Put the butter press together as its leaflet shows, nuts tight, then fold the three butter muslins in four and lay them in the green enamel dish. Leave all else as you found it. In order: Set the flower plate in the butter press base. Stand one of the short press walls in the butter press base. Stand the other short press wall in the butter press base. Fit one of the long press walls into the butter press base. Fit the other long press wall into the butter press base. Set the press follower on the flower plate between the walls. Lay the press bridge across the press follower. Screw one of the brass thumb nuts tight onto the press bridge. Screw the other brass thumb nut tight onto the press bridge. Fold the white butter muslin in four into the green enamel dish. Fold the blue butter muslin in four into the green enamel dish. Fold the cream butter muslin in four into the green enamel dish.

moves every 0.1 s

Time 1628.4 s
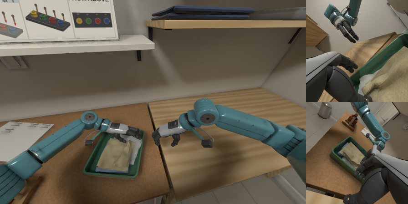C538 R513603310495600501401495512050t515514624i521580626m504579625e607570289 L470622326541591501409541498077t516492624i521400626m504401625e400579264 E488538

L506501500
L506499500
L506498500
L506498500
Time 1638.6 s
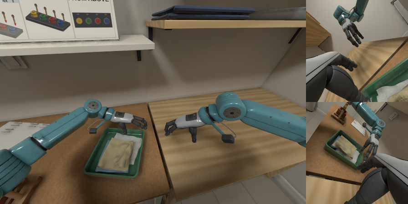C538 R529596314495600502404494528096t515487623i521605624m504606625e620560279 L477609332541591501409541496096t515512622i521396625m504394625e404573271 E488538

L508513502501501497500
L506516501501501497500
L504517500500500497500
L503516500
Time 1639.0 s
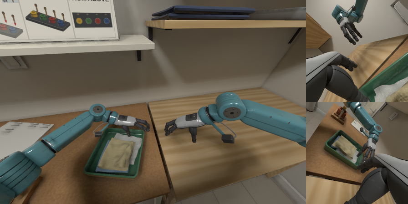C538 R529596314495600502404494528096t515487623i521605624m504606625e620560279 L480615332545589500411545498096t515512622i521396625m504394625e408577271 E488538

L502514500
L501511500
L501509500
L500507500
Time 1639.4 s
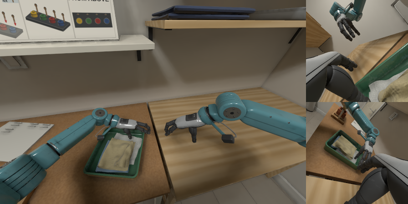C538 R529596314495600502404494528096t515487623i521605624m504606625e620560279 L480621332545589500411545498096t515512622i521396625m504394625e410579271 E488538

hold
hold
L500500500
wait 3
L500501500
Lt501500500
L501501500
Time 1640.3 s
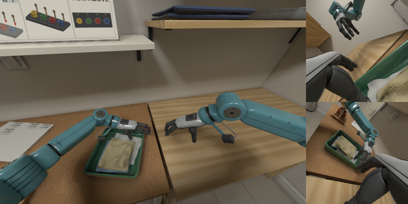C538 R529596314495600502404494528096t515487623i521605624m504606625e620560279 L480622332545589500411545497096t515512623i521396625m504394625e410580271 E488538

L502501500t501502499
L503501500t500503498
L503501499t500504498
L503501499
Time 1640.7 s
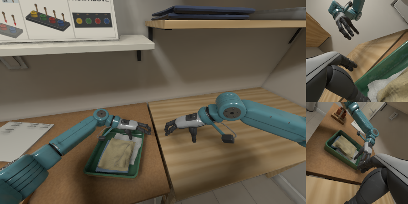C538 R529596314495600502404494528096t515487623i521605624m504606625e620560279 L481622332545589501411545498096t515514621i521396625m504394625e411580271 E488538

L503501499
L503501500
L503501500
L503501500e500498501
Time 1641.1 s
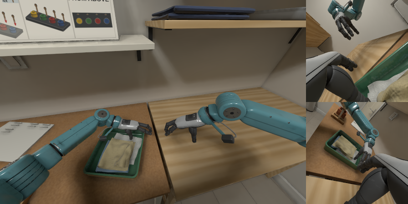C538 R529596314495600502404494528096t515487623i521605624m504606625e620560279 L482622332544590501410544497096t515517620i521396625m504394625e411580271 E488538

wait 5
L501500500
hold
hold
hold
L500500499
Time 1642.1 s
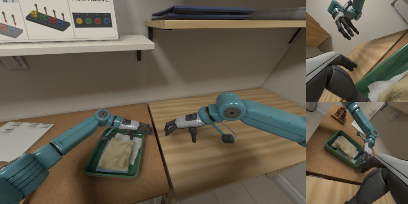C538 R529596314495600502404494528096t515487623i521605624m504606625e620560279 L483622332545590500410544498096t515517620i521396625m504394625e411579271 E488538

hold
L501500500
hold
L502500500
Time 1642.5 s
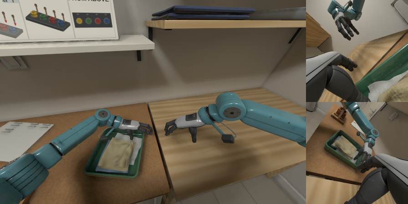C538 R529596314495600502404494528096t515487623i521605624m504606625e620560279 L483622332545589500411545497096t515517620i521396625m504394625e411579271 E488538

Lt500499500
L502500500
L502500500
hold
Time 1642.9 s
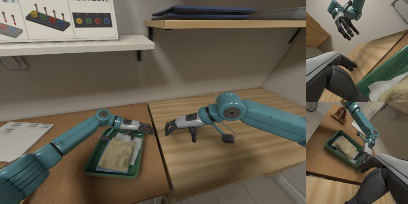C538 R529596314495600502404494528096t515487623i521605624m504606625e620560279 L484621332545589500411545497096t515516620i521396625m504394625e411579271 E488538

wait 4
L501500500
L502500500
L502500500
L502500500t500499502
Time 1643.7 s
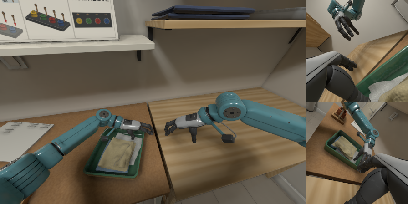C538 R529596314495600502404494528096t515487623i521605624m504606625e620560279 L485621332545589500411545497096t515516620i521396625m504394625e412579271 E488538

L502500500t500497503
L502501499
L502501499t500497502
hold
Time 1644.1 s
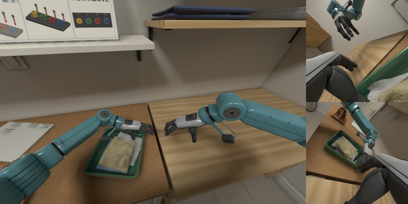C538 R529596314495600502404494528096t515487623i521605624m504606625e620560279 L485621332545589501411545497096t515514622i521396625m504394625e412579272 E488538

L501501500
L502501500t501498501
hold
hold
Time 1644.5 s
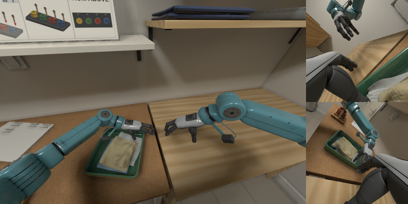C538 R529596314495600502404494528096t515487623i521605624m504606625e620560279 L486621332545589500411545497096t515512623i521396625m504394625e412579272 E488538

Lt500499500
hold
hold
hold
